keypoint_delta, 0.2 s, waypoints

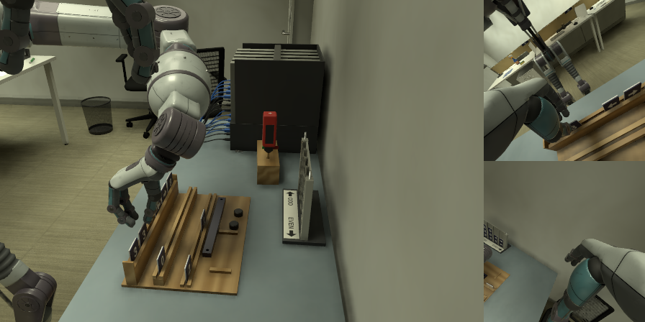R -170 94 397, 0 100 0, 100 0 -8, 119, tips 21 -14 152, 30 130 154, 6 130 155. L -236 529 720, 0 100 0, 100 0 -10, 14, tips 21 -41 153, 29 -75 155, 6 -75 155. Base. Camera 1433, 0 47 88, 100 0 0

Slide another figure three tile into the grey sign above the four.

R500500500t500500500 L500501500504501500495501501t500500500i500500500m500500500 B500500500
